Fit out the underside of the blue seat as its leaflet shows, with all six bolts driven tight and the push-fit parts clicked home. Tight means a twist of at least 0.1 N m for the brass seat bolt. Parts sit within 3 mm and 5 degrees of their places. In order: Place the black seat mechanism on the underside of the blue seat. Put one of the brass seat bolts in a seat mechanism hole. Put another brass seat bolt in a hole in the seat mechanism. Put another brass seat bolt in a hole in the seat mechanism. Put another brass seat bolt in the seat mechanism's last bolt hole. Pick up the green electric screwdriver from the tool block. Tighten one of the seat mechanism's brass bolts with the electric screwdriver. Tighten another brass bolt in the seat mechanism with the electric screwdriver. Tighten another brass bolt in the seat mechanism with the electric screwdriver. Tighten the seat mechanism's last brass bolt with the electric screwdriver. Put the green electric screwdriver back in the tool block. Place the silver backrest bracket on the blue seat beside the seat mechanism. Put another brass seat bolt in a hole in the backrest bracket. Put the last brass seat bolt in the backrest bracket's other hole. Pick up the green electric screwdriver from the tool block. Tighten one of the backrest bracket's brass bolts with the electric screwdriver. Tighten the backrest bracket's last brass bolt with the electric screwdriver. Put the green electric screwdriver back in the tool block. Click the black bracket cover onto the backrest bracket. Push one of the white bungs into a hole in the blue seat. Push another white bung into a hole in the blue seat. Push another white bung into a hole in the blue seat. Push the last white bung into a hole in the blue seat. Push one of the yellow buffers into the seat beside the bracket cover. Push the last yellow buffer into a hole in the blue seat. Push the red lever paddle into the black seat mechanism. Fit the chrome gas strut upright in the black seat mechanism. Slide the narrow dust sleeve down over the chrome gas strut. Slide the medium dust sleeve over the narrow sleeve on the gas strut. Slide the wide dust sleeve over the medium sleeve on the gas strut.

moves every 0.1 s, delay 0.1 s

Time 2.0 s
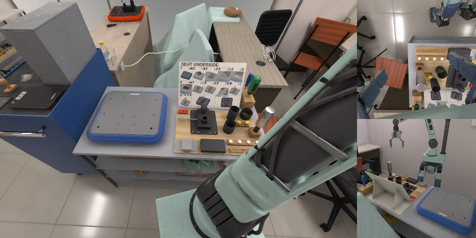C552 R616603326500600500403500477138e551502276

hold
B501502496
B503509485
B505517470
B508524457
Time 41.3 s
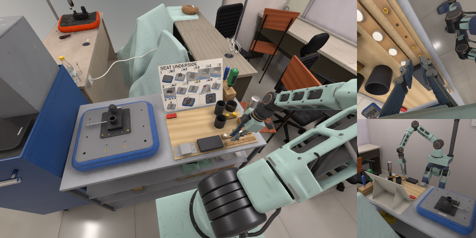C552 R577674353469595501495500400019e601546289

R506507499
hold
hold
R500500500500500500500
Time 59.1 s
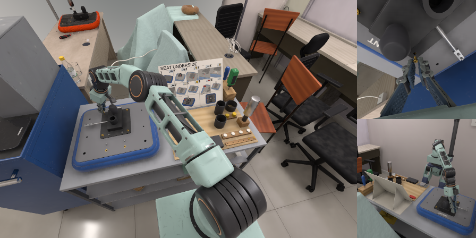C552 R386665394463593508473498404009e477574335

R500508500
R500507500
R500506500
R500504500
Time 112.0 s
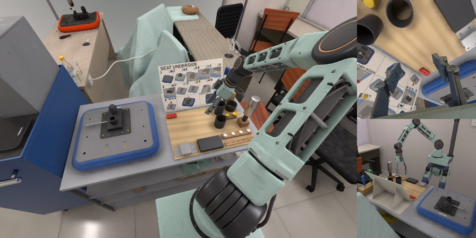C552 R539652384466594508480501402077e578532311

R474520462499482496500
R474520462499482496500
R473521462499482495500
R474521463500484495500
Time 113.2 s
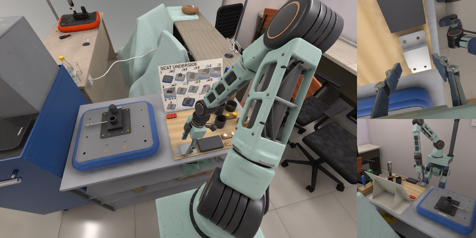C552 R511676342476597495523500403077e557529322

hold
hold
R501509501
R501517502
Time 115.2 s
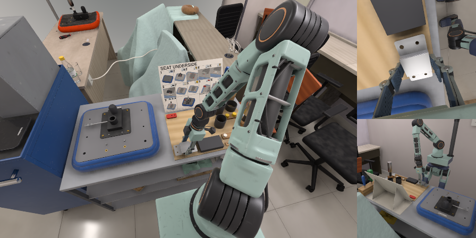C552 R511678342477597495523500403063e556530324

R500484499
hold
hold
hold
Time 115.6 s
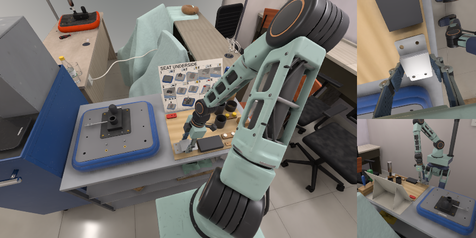C552 R511674342476597494523500403063e558528320

R490490500
R477481500
R462480499
R452485498
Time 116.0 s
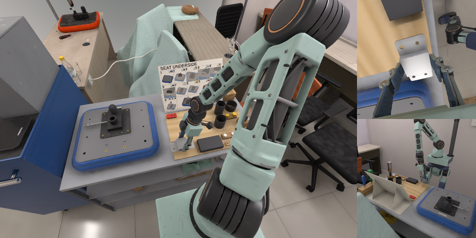C552 R501668342477597494523500403063e552524319

R446489499
R444491499
R446493499
R444494499
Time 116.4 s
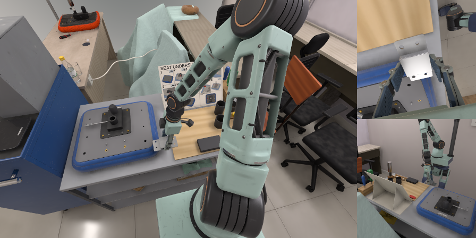C552 R478665341477597494523500403063e534522322

R446495499500499501500
R445495499
R445495499
R444496499
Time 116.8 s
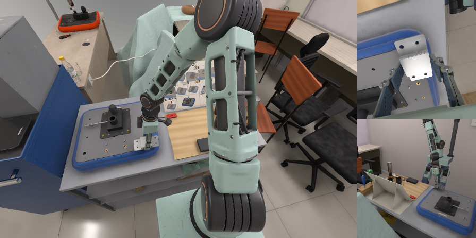C552 R454663341477597494524499403063e518524324

R444497498
R447497499
R449497499
R452499499
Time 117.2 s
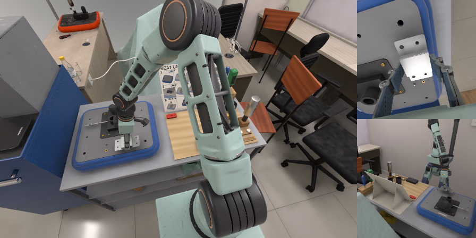C552 R430662340477597493524499403063e502529325

R463502499
R475503500501500501500
R488502500
hold
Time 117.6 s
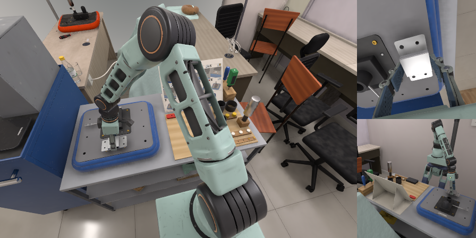C552 R419664340477597494524500403063e494534325

hold
hold
R501505500
R501511501
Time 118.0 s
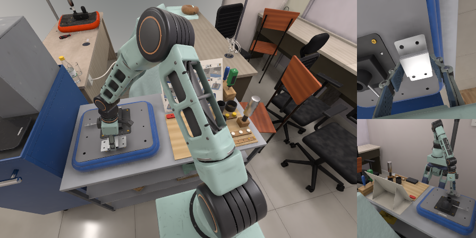C552 R419665340477597494524500403063e494534325

R500511501
R500507500
R500505499
R500505500
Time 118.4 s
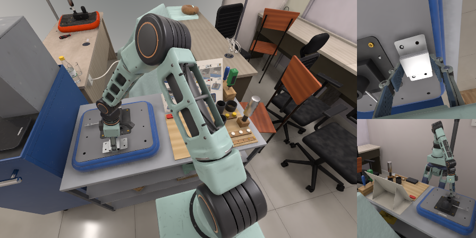C552 R419669340477597494524500403063e492537326

hold
hold
hold
R500499500
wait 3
R500500500500500500514
hold
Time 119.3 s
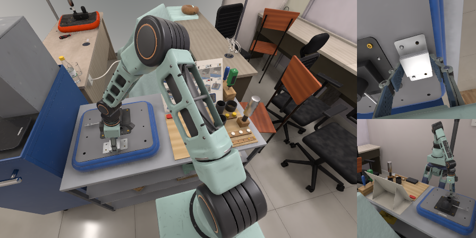C552 R419670340477597494524500403063e492537327

hold
hold
R501499500
R502489500
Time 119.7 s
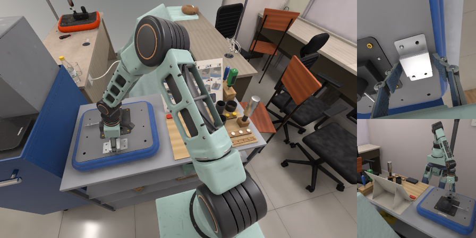C552 R418670340477597494524500403077e492537327

R504476500500500500496
R521478502
R542490503500500500489
R554499506
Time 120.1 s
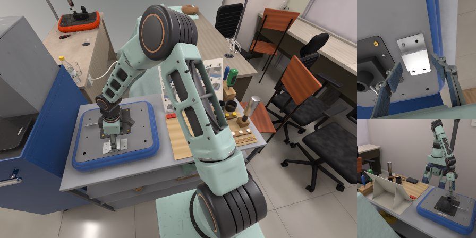C552 R425663341477597495524500403071e501530325

R556501506499500500490
R555502505499501499500
R555503505500502499491
R556503505500503498500
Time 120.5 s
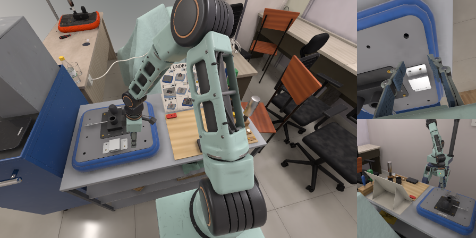C552 R449663343476597495523500403055e517525324

R555503506500505497491
R554504505500506497500
R555504505500505497490
R556504505500505497500
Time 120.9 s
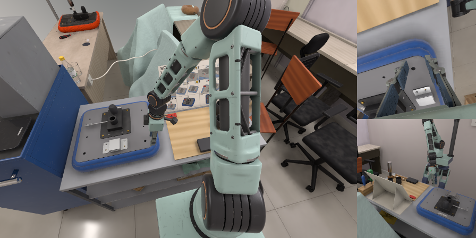C552 R473664345479598497516500401041e530521322

R555504506500506496490
R555504506500506496500
R554504506500505497491
R555504506500505497500
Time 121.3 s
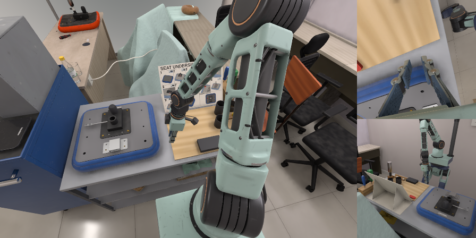C552 R497666348483599499507500400025e542520318

R555504505500505497500
R555504505500506497500
R556504506500506497500
R555504506500505497500
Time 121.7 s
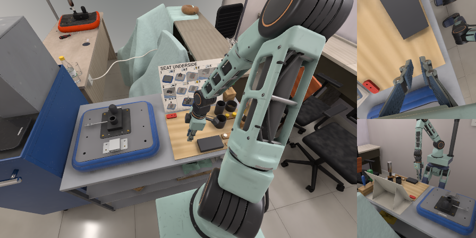C552 R521668351486599500499500400019e554521315

R556504505500505497500
R556504506500506497500
R556504505499506496500
R555505506500506496500
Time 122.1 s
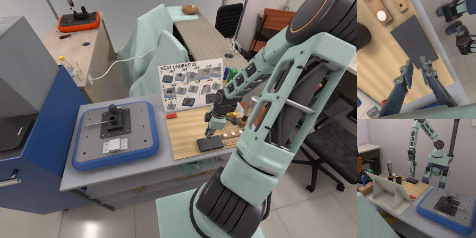C552 R545669353490599501491500400019e565523311

R554505506500506497500
R556505505500506497500
R555505505499505497500
R555505506500505497500
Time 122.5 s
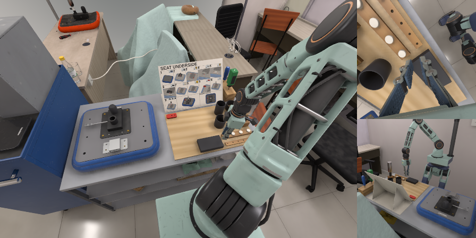C552 R569672356494600501482500402019e575528308

R556506506500506497500
R553506505500505497500
R548506505500505497500
R538507504500504497500
